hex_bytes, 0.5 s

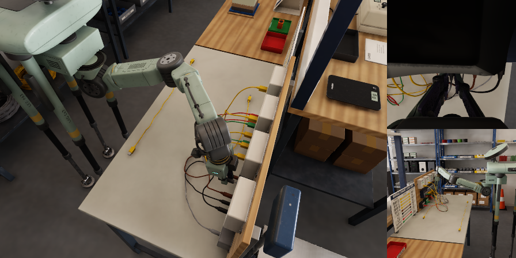R 101 694 340, 22 98 3, -36 11 -93, 12. Base. Camera 1664, 0 79 61, 100 0 0

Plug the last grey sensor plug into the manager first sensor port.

8837FD816802813800FFF800800800
